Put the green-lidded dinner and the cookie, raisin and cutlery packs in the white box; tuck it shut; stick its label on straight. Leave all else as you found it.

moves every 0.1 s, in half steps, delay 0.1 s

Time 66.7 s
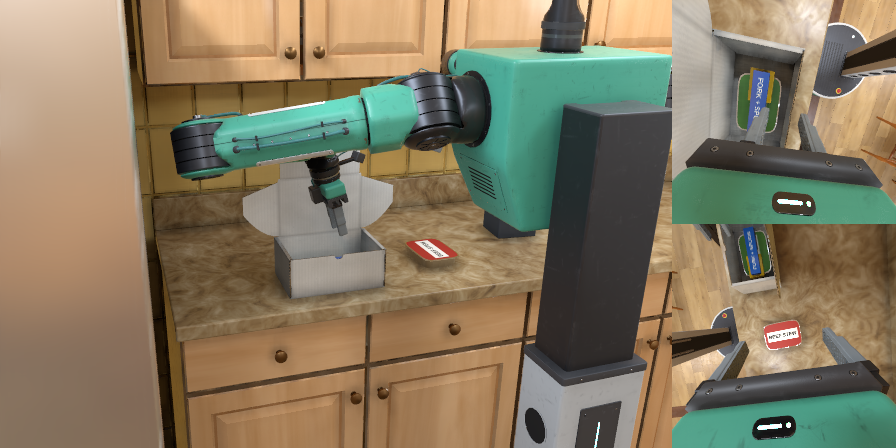C520 R562600682468594489469500595110e669572687 L504639627523597508531500405044e444571545

Le506532495
Le506532495
Le508538494
Le509538496
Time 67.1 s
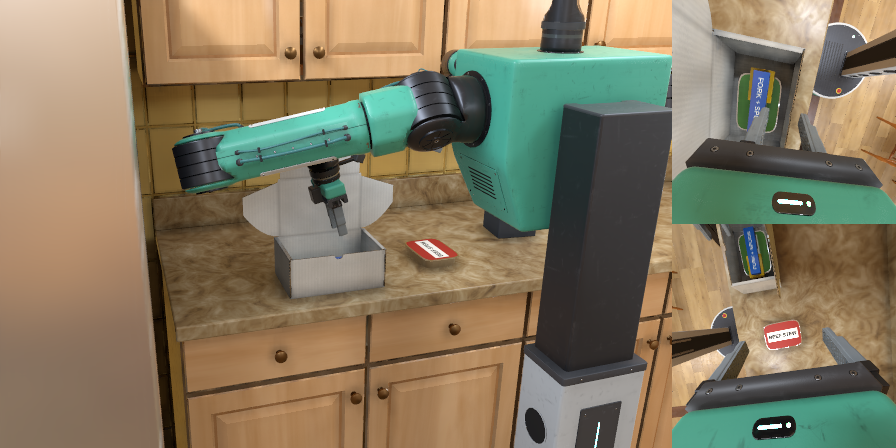C520 R562600682468594489469500595110e669572687 L504639627523597508531500405044e445578543

L502496499e510536497
Le506524499
hold
hold
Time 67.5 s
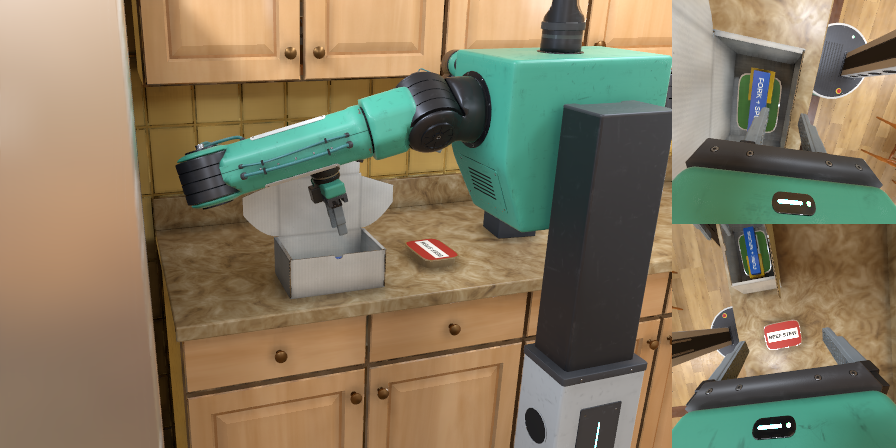C520 R562600682468594489469500595110e669572687 L504639628523597507531500405044e446582542

hold
R504492498e497498499 L504492498e501498502
R504480498e497486499 L504480498e501486502
R504470498e497474499 L504470498e501476502
R503472496e498474501 L503472496e501476502
